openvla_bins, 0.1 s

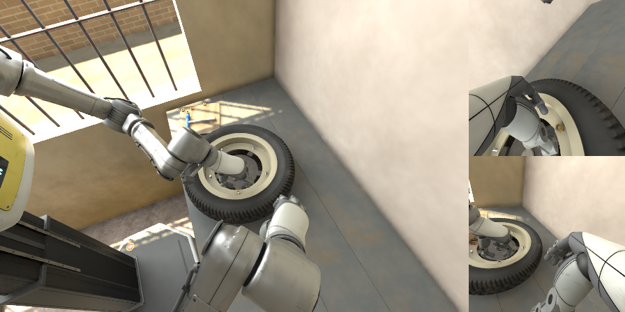R 78 153 516, -16 40 90, 59 -69 41, 80, tips 11 2 134, 25 99 135, 7 99 135, -11 100 131. L 7 98 744, 13 58 80, -99 2 14, 11, tips 17 -33 122, 19 -72 124, 7 -47 75, -11 -43 67. Base. Camera 768, -12 -59 -80

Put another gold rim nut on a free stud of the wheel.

128 128 128 128 128 128 197 128 128 128 128 128 128 128 128 128 128 128 128 121 110 136 129 122 119 26 128 128 128 128 128 128 128 128 128 128 128 128 128 128 128
